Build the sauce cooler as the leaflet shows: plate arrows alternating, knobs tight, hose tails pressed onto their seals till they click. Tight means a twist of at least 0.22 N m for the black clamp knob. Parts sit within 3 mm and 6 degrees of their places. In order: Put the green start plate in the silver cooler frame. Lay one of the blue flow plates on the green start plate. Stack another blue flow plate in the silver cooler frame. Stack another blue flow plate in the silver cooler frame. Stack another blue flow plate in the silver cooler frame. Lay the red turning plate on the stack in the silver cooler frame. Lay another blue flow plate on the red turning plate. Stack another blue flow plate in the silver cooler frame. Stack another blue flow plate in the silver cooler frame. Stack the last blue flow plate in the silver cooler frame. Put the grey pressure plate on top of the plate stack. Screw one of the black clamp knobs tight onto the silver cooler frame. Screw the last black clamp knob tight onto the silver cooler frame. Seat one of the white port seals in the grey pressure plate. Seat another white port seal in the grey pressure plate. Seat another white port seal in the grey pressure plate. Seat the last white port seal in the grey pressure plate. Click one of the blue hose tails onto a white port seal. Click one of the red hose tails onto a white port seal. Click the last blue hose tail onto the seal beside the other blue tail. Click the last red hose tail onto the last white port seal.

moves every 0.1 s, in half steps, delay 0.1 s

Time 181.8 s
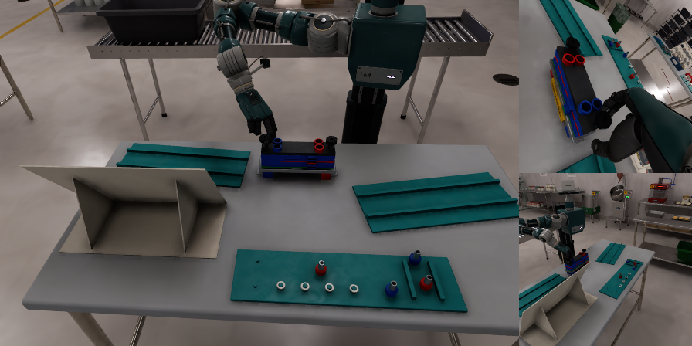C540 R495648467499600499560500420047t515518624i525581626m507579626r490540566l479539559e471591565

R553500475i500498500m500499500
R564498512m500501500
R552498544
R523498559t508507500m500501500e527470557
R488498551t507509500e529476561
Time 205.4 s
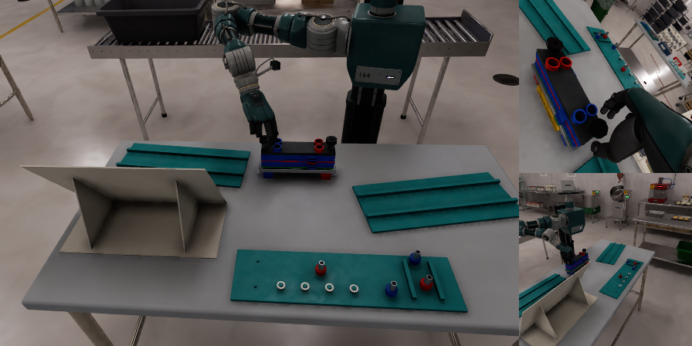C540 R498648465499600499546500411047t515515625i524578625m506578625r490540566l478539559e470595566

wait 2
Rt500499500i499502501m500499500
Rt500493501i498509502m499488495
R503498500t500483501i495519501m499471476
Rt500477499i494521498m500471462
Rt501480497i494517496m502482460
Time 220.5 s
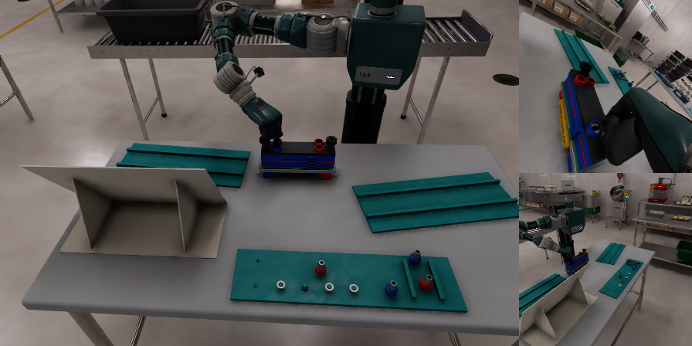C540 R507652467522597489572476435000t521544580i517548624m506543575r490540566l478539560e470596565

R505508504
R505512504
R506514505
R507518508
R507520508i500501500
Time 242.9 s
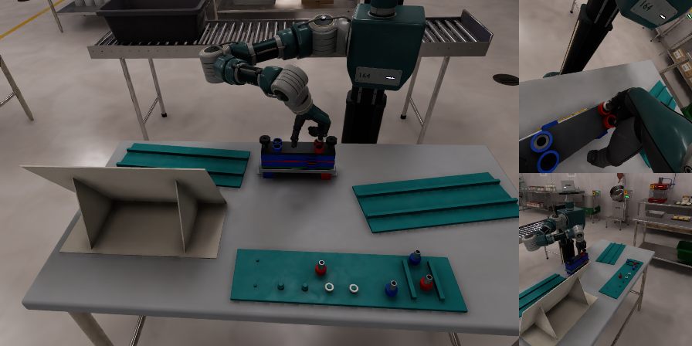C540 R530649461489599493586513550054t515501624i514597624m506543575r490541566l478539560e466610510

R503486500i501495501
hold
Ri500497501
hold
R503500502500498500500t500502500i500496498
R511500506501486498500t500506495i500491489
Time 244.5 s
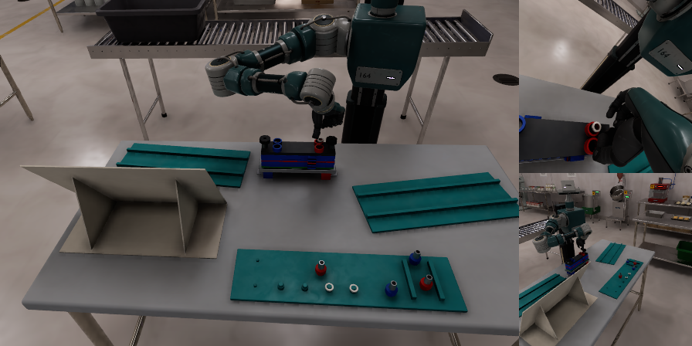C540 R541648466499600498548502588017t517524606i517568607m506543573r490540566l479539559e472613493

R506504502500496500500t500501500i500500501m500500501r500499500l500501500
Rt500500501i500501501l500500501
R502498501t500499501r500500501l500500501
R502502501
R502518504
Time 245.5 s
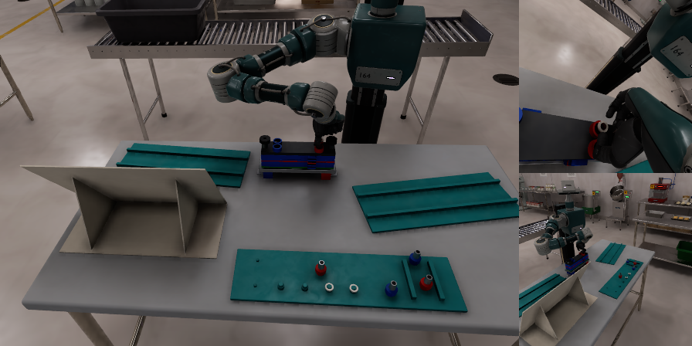C540 R541655467501600500544500590015t517526606i517568608m506543574r490540567l479539560e473617493

hold
hold
Rt500505500i500495500
hold
Ri500494500
Rt500502500i501494500
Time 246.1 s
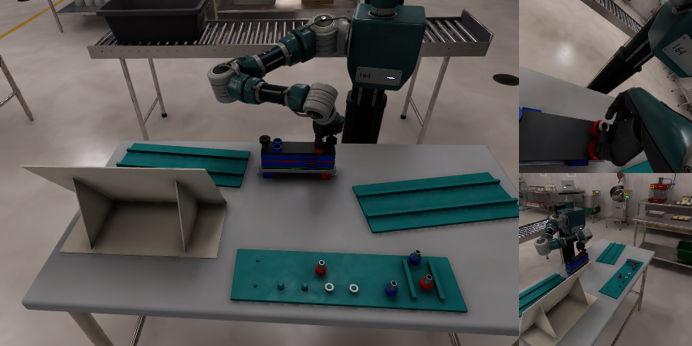C540 R541656467501600499544500590009t517530607i517564608m506543574r490540567l479539560e473618493

Ri501494500
Rt500502500i501494499
Rt500499499i500498498r500500499
Rt501502498i501497497m500500498r500500498l500500498
R503498500t501503498m500500497r500500497l501500497
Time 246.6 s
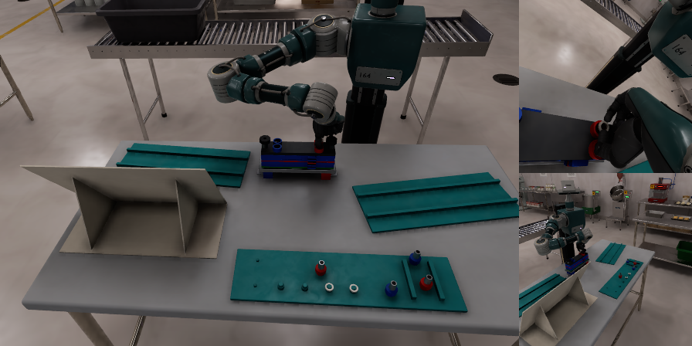C540 R541656467501600499544500590006t517530607i518559608m506543574r490540566l479539560e473618493

R502494501t501505498i501495498m500500497r500500497
R502490501m500500497r500500497l501501497e496486502
R500490500m500500497r500500497e495486503
R498492499m500500497r500500497l500500498e498494503
R494498498m500500497r500500497l500500498
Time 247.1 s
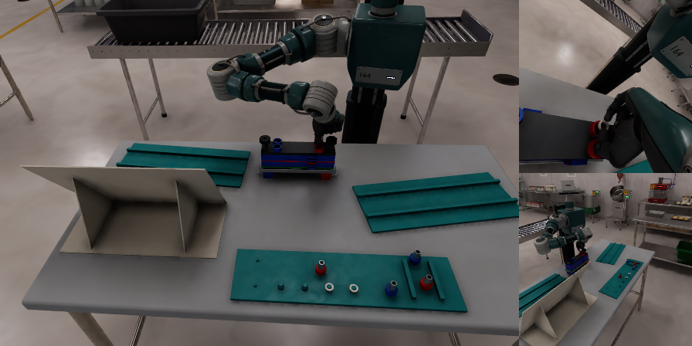C540 R541654467501600499544500590005t518531607i519560608m506543569r490540561l479540555e472616493

R494500498
Rm500500497r500501497l500501498
hold
Rt499503497m500500497l500501498
hold
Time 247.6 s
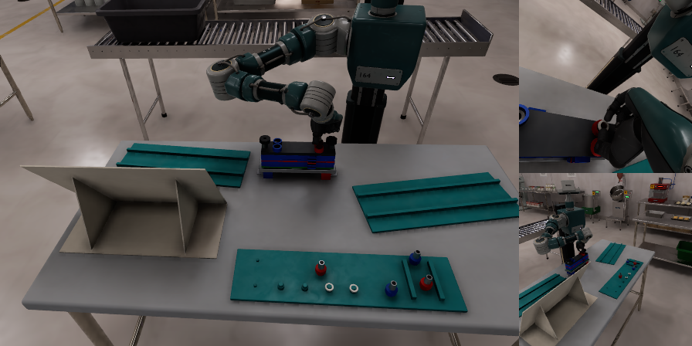C540 R540654467501600499544500590005t518531607i519560608m506543565r490541558l478541552e472616494

R504502501501500508500m500501498r500501499l500501499
R507504498504500521500e515492468
R508504499504498521500e513482467
R506504499503500512500m500501500r499501499
R503504502e500486497
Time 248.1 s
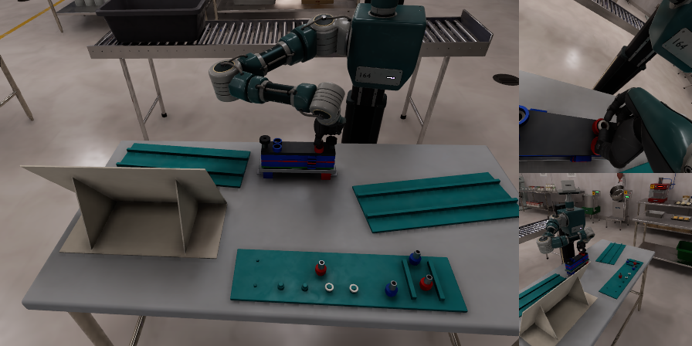C540 R540655466490599502543503590006t518532607i518560609m506544563r490542557l478542551e474614489

hold
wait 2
R502500501
R502502501
hold
hold
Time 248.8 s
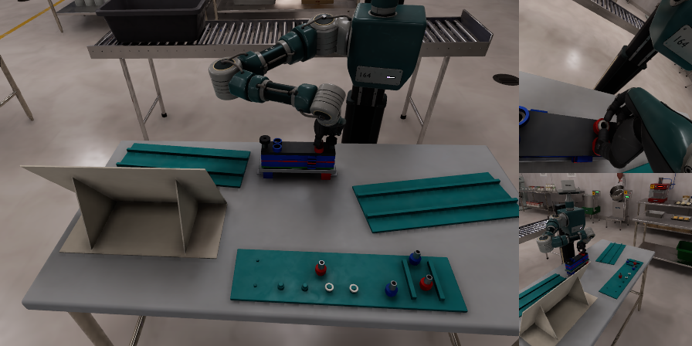C540 R540656466489599502544503590006t518532607i518560609m506545563r489542556l478542551e474612489

hold
Rt500502499i500497499
Rt500500501i500499500
Rt500499500i500501500
Rt500498500i500502500
Rt500497500i500503500
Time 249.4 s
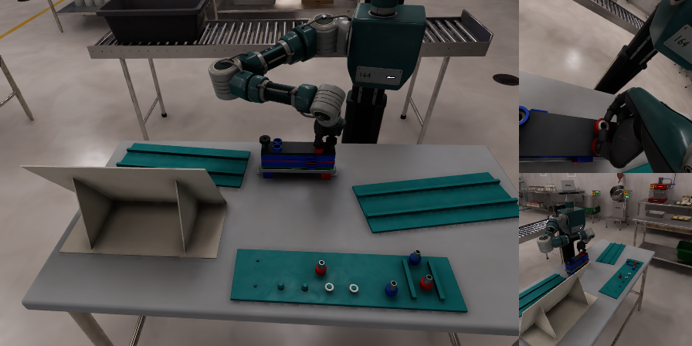C540 R540656466489599502544503590006t518531607i518560609m506545563r489542556l478542551e474613489

Rt499493500i499508499m500499505r500498503l500500502
Rt499495499m500498507r500498506l501498505
Rm500498508l500499503
Rm500500506l501498505
Rr500500502
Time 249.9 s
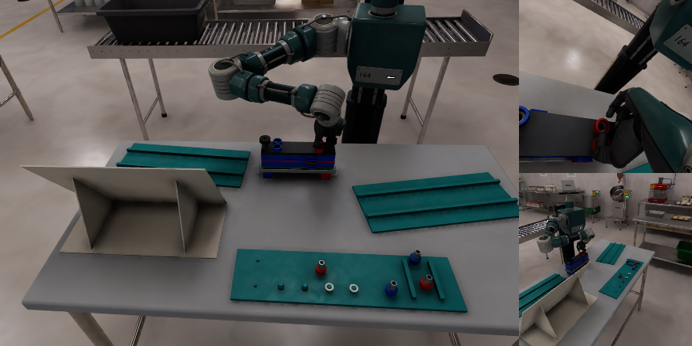C540 R540656466489599502544503590016t517525606i517569608m506543570r490540561l478540555e474613489

Rm500501502r500500502
Rr500500502l500500502
Rm500500501r500500502
Rr500500502
hold
R501490498
R502472491500506500500
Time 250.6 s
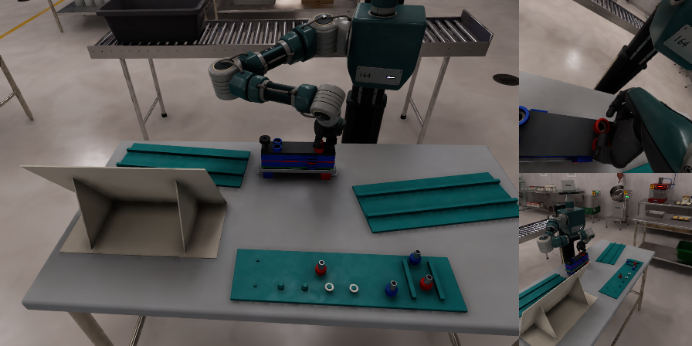C540 R540656466489599502544503590017t517525606i517569608m506544574r490540565l478539559e474613489

R502462478500514500500
R500464464500524500500
R497474452498532499500
R498482445498536499500
R497490442498538499500
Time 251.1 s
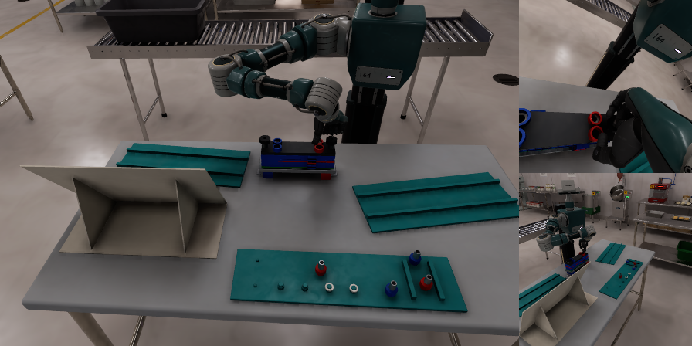C540 R539648459490599504557503582017t517525606i517569608m506544574r490540566l478539559e474609488

R499496440498538499500
R497502439498540499500e502494494
R497508439498540499500
R497510442497538500500
R497512442497538500500
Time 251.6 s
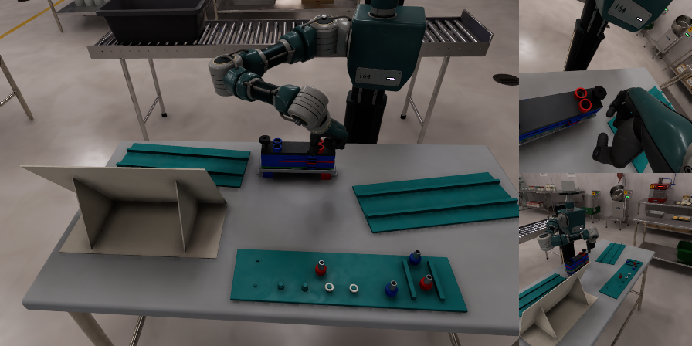C540 R538648443493600506582502557017t517525606i517569608m506544574r490540566l478539559e475609486

R499514440497538500500
R499516440498540499500
R497516442496540499500
R497516442496538499500
R497516442497538500500e506500492
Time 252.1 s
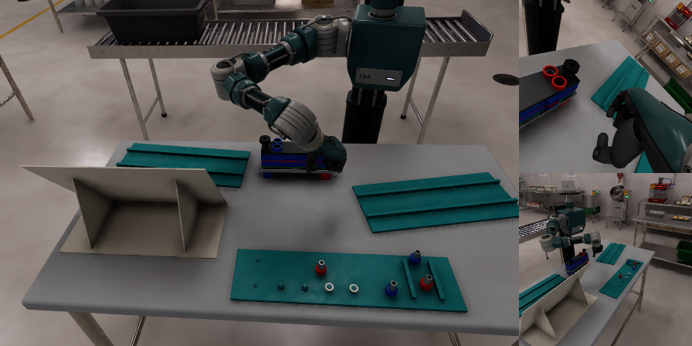C540 R537651428496600507597502526017t517525606i517569608m506544574r490540566l478539559e477611484

R499516440497538500500
R499514440497538500500
R499516443496540499500
R497514442496540499500
R497514442497538500500
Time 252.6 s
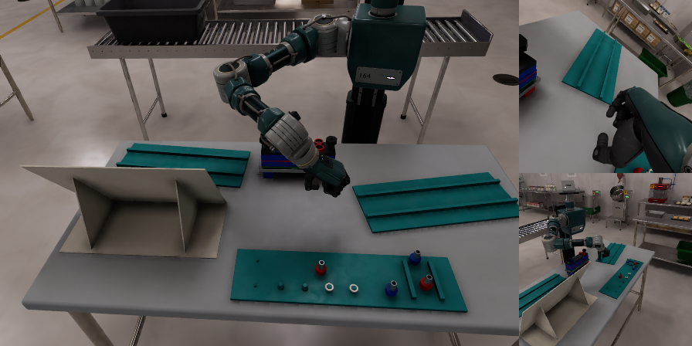C540 R536656412499600506600501491017t517525606i517569608m506544574r490540566l478539559e479612481

R499514440497538500500
R500516442496540502500e510498487
R497514442496540502500
R497512442496538502500
R497514442497538500500
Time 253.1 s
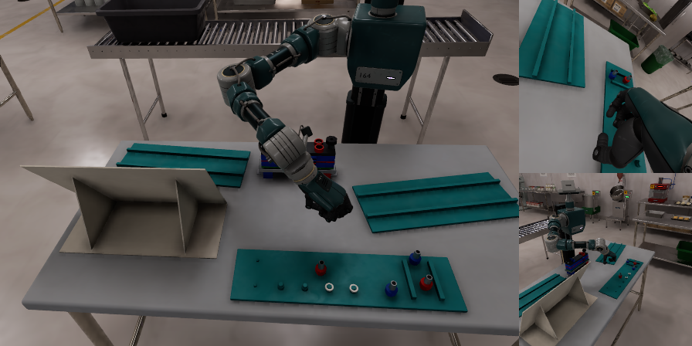C540 R535660396501600504590501457017t517525606i517569608m506544574r490540566l478539559e482612477

R499516443496540502500
R499516443496540502500
R500514442496538502500
R499514440496538502500e525496474
R499514440498540503500e529490469
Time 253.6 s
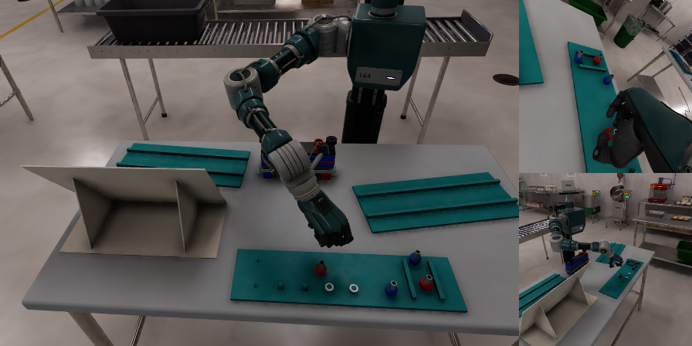C540 R533664380502600502570500429017t517525606i517569608m506544574r490540566l478539559e487613472

R497514442498540503500
R499514443496538502500
R499516446496536502500
R500516452498534503500
R500518462498526503500
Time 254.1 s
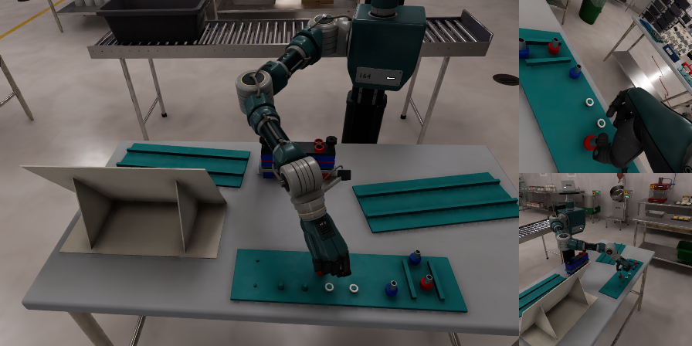C540 R532668365502600500542499409017t517525606i517569608m506544574r490540566l478539559e495612464

R501524476499516502500
R500522490499508502500
R501512498499504502500
hold
hold
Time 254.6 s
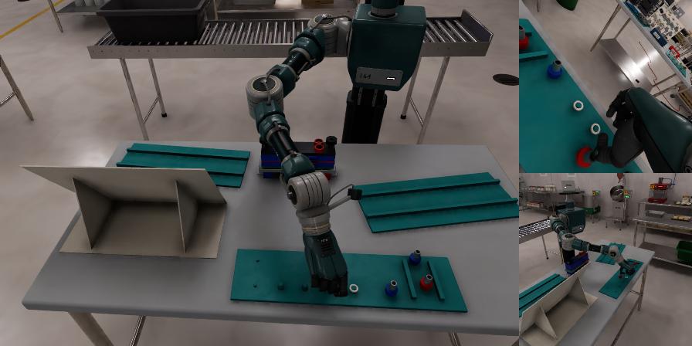C540 R532673358501600499529499404017t517525606i517569608m506544574r490540566l478539559e500613460

hold
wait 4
R505518504
R506536505
R505542507t501501501
R502550504t502502501i500497500
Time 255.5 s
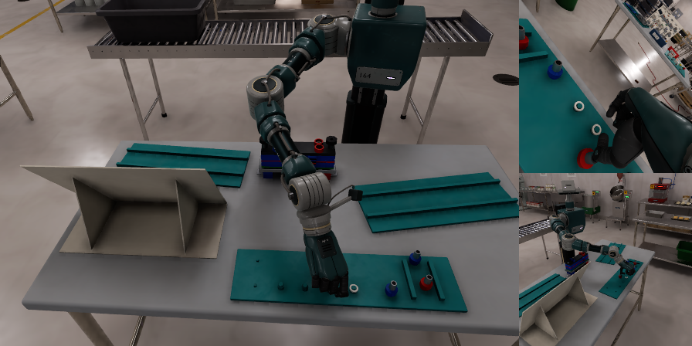C540 R532673358501600498529498404016t516525606i517569608m506544574r490540566l478539559e501614460

R500552503t502504501i500495500
Ri500495500
Rt503505500i501495500
R498550506i500495500
Ri500495500
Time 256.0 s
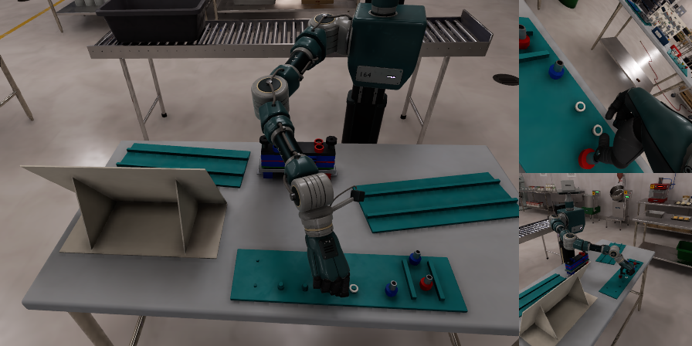C540 R533674358500600501529501404013t514526606i518564608m506544574r490540566l478539559e504615458

Rt503504501i500495500
Rt504504502i501495500
Rt504503502i501495500
Rt504504501i501495499
Rt503503501i500495499
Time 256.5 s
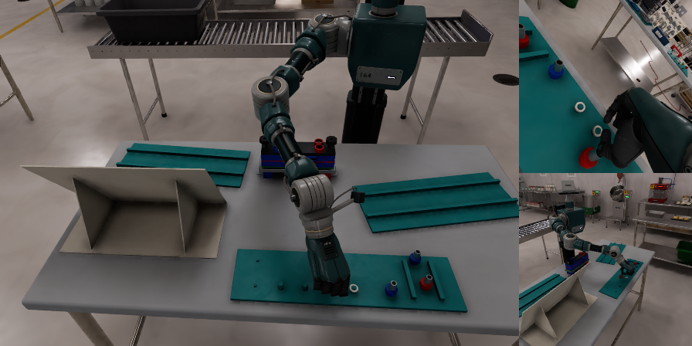C540 R533674358499600501530501405002t514533605i519556608m506544574r490540566l478539559e504615458

Rt503502502i500496500
Rt503499503
Rt503500504
R499530514t503497502i501497498
R501492506t502502499i501495496m500500498r500501498l501500498e490494503
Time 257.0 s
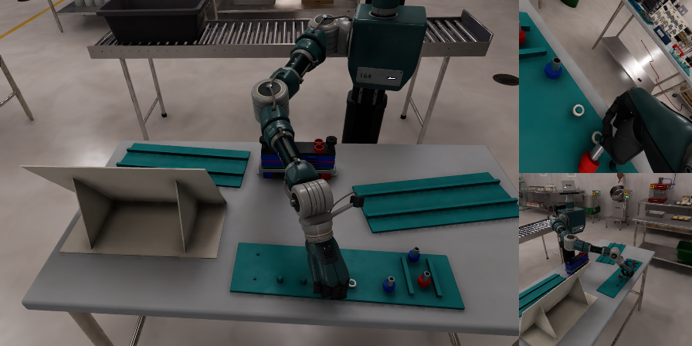C540 R533679358500600502530502405000t516541605i519553609m506544574r490540566l478539559e503617459

R504480508t501503499i501494496m500500497r500500497
R498472519497492500500m500500497l501501497
R494474536500482500500m500500497r500500497
R488476554500472500500m500500497r500500497l501500498
R487476569500466500500m500500497r500500497l500500498
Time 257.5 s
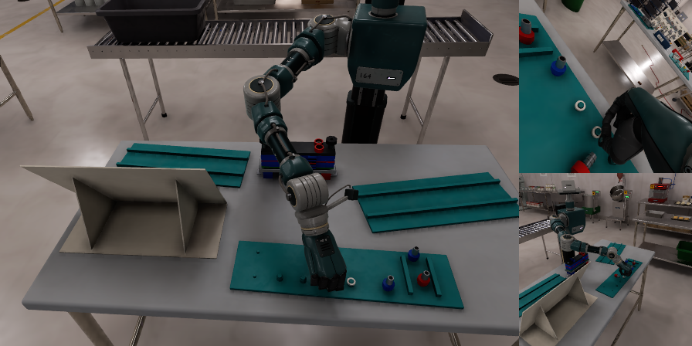C540 R532675362500600499535499406000t517541605i519552608m506544570r490540562l479540556e497614463

R486478576501462498500m500500497r500501497l500500498
R485476577501460498500m500500497r500501497l500500498
R485478577503460500500m500500497r500501497l500501498e456496549
R485476577503460500500m500500497l500501498e460494548
R487476579503460500500m500501498r500501498l500501498e464496546
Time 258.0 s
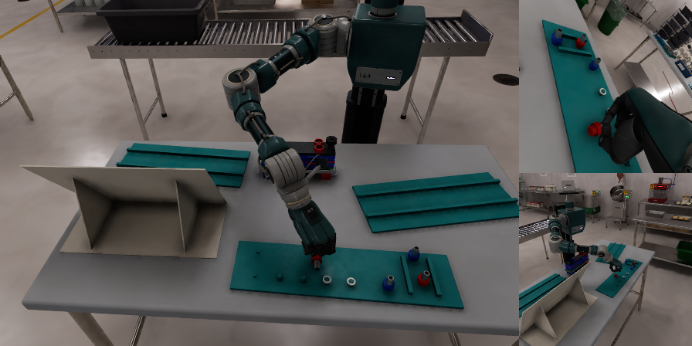C540 R527670381500600499563499422000t517541605i519552608m506544565r490541558l478540553e484614476

R485476577503460500500m500501498r500501499e468498544
R485478577503460500500m500501499r500501499l500501499
R485476577501460498500r500502499
R484478579500460500500
R484476579502460501500
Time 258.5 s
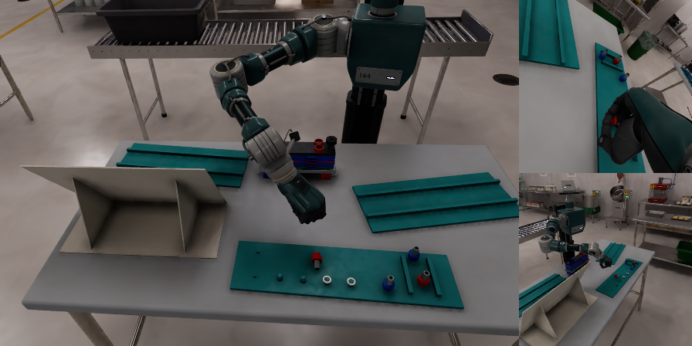C540 R523664400500600499586500449000t517541605i519552608m506545563r490543556l478542551e475613488

R485478577503460500500
R486476576503460500500
R485476577503460500500e482488539
R484476579503460500500e483484538
R484476579501460498500
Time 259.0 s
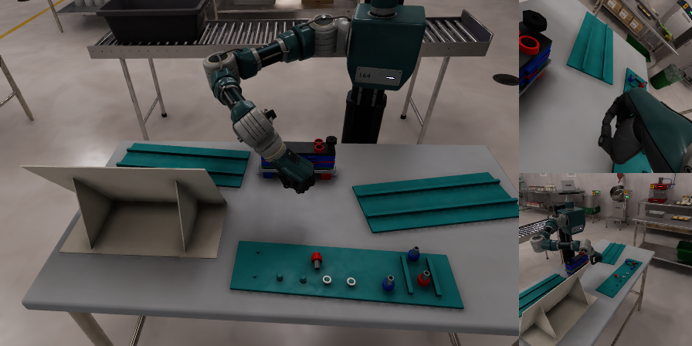C540 R518658420500600499598500481000t517541605i519552608m506545563r490543555l478542551e469611499

R485476577500460500500
R485476577502460501500
R485476577502460501500
R485476577503460500500
R485478577503460500500
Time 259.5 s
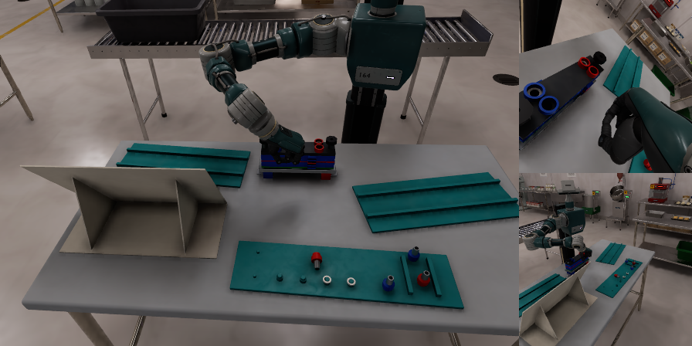C540 R514652440499600498599501516000t517541605i519552608m506545563r490543555l478542551e465608510

R485482574503460500500
R484486572502462501500
R489498560502470501500
R493512545501478498500
R497522523501488498500
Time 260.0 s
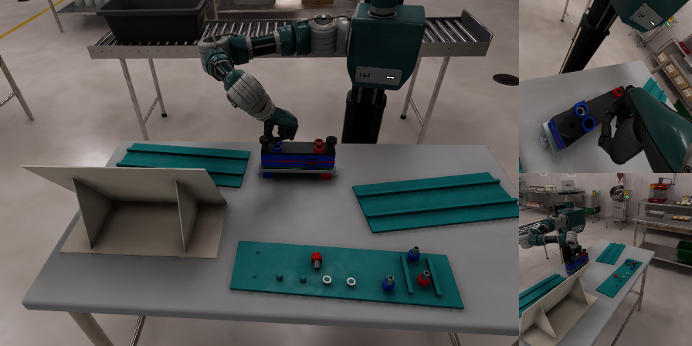C540 R509649458499600498588502547000t517541605i519552608m506545563r490543555l478542551e463606519

R501524508
R503516502502498501500e500500500
Re499492502
hold
R502500501
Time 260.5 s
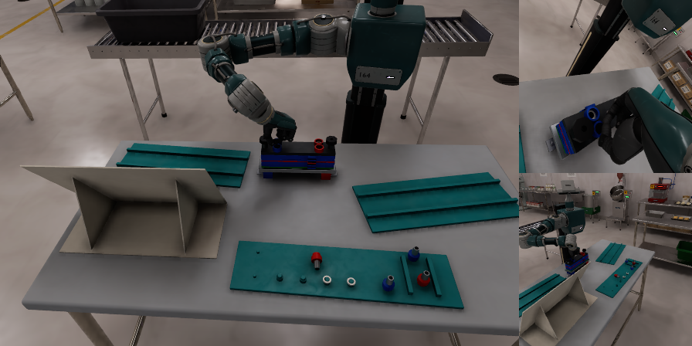C540 R509653461500600499585501552000t517541605i519552608m506545563r490543555l478542551e463607521

R503496500
R504480495500504500500t501499500i500501499m500500502r500499502l500499501
R508466486500508500500t501491502i499510500m500499504r500498506l501498505
R517474462500518500500t500486501i498516500m500497508r500499506
R527492440500526500500t500486502i498514500m500499508r500498508
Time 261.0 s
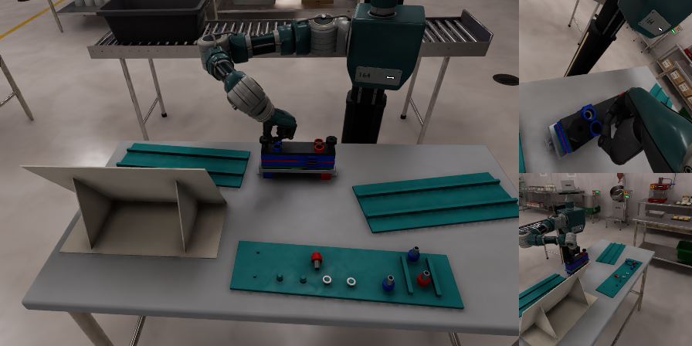C540 R509650460500600499587501550000t517539606i519555608m506545565r490542558l478541553e463606520

R531508422500534500500m500500506l500500502
R533516416499538502500t500496500m500501504
R535518416499540502500t500499499l500500502
R535520416499540502500
R535520416498542499500l500500502e517506450
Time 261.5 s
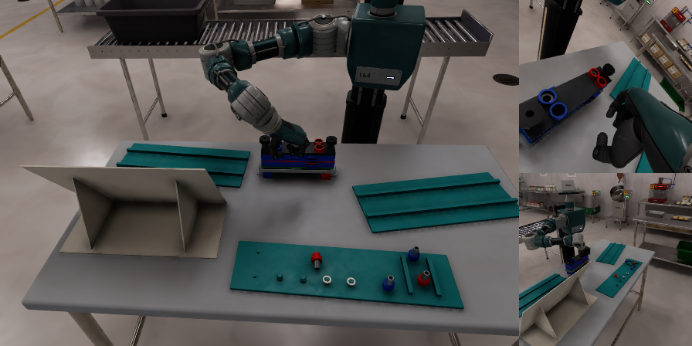C540 R516651441500600500597501523016t517525607i517569608m506543574r490540566l478540557e466608507

R534522415498542499500
R535520413497540500500
R535520413499540502500l501499501
R535520413499540502500
R534520415497540500500
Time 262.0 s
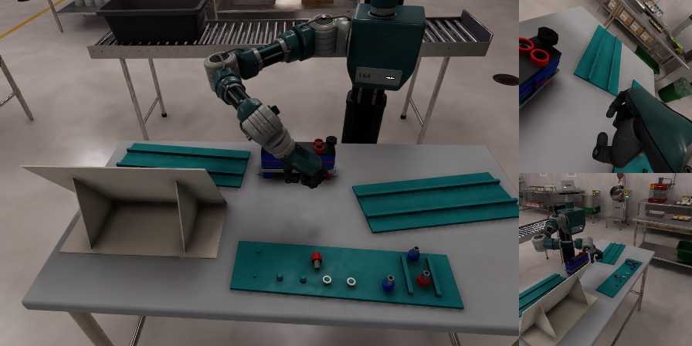C540 R525656418500600500599500487016t517525607i517569608m506544574r490540566l478540559e471611493

R535520416497540500500
R535520416497540500500e532500449
R534520415497540500500
R535518413497542500500
R535520413497542500500
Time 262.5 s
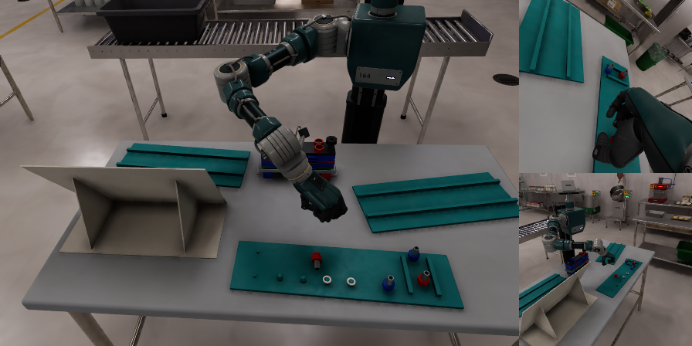C540 R533661396500600500588500453016t517525607i517569608m506544574r490540566l479539560e480612480

R534520415497540500500
R534520415499540502500
R534520415499540502500
R532520423496536502500
R526520434496532502500e555500459
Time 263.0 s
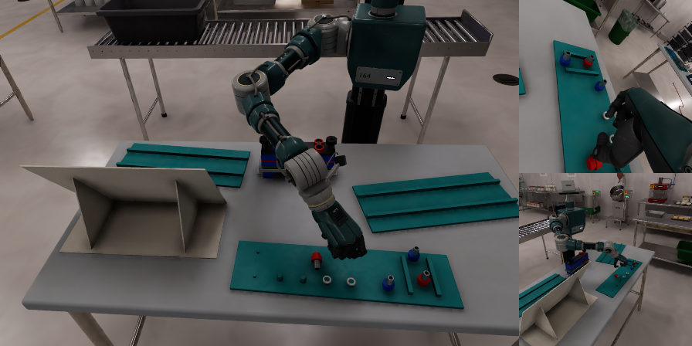C540 R541666373501600501566500425016t517525607i517569608m506544574r490540566l479539560e493613465

R519524454499524502500e546502470
R511526473499514502500e533508480
R506520492
R503508500
hold
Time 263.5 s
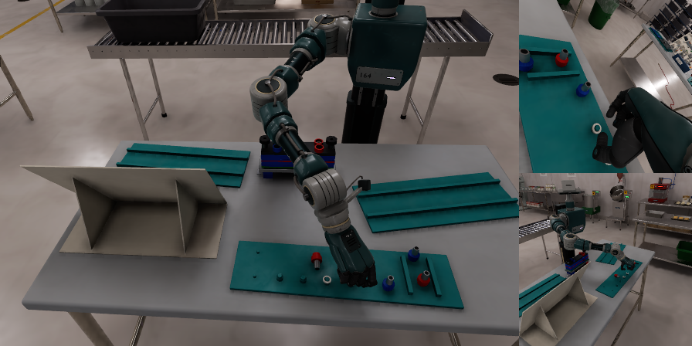C540 R545672362501600500552500415016t517525607i517569608m506544574r490540566l479539560e503614459

hold
R503518500
R504538498
R503540500
R503526500
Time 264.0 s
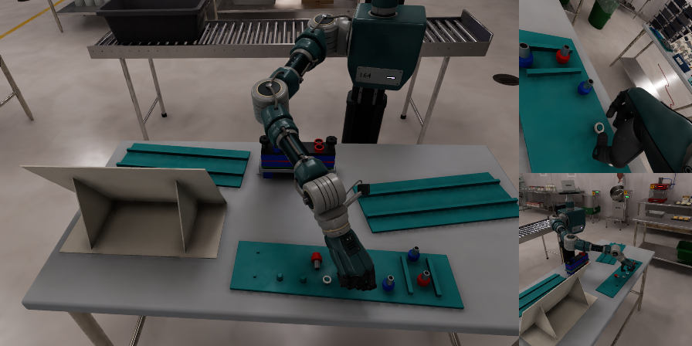C540 R545677362500600500552499415016t517525607i517569608m506544574r490540566l479539560e504616458

R502512501
hold
hold
Rt500503500i500497500
Rt500505500i500495500
hold
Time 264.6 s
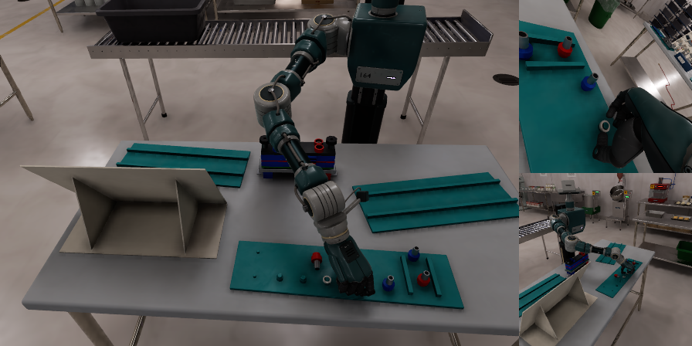C540 R545680361500600499552499415014t517527607i517567608m506544574r490540566l479539560e505618458

Ri501495500
Ri501495500
Rt500502500i501495500
Rt500503500i500495500
Rt500500499i500499499
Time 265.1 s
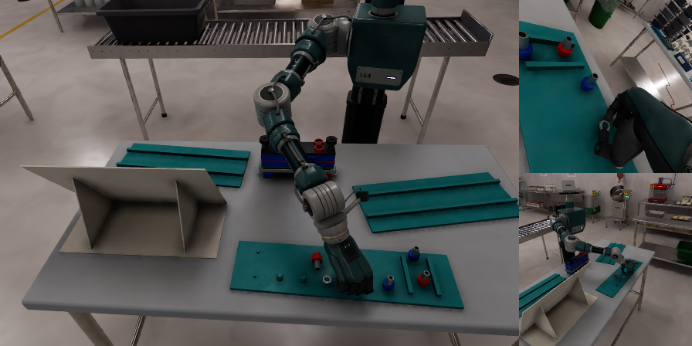C540 R545680361500600499552499415006t517531607i518560608m506544574r490540566l479539560e505618458

Rt501502498i501497497m500500497r500500498l500500498
Rr500500497
R503498502t501504499i501495499m500500497l500500497
R503488502i501494498m500500497r500500497
R501478506m500500497r500500497l501501497
